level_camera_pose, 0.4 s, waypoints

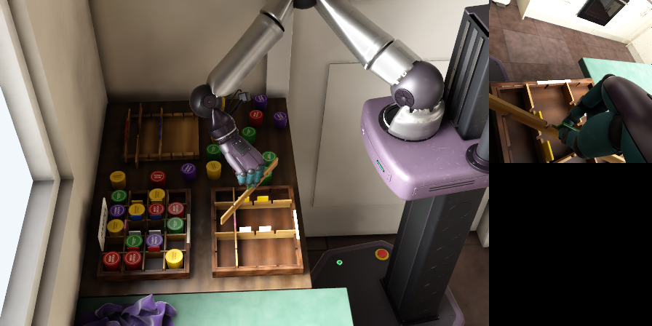R 19 1176 1069, 4 100 -3, 76 -6 -65, 0, tips 15 40 124, 17 53 125, 6 45 63, -11 43 56, -22 42 51. Base. Camera 1287, 0 72 69, 100 0 0
R505794517504600497576494435000t500500500i500500500m500500500r500500500l500500500 B500500500

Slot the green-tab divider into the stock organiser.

R516794503506600499598494481000t505523490i505479490
